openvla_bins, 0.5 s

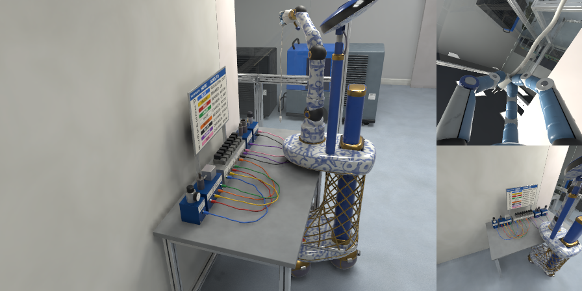R 423 -825 2316, -23 -16 96, -96 18 -20, 8, tips 0 -15 146, 7 9 144, -4 8 142. Base. Camera 1928, -7 -89 -45

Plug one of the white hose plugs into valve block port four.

128 128 128 128 128 128 48 128 128 128 128 128 128 128 128 128 122 135 128
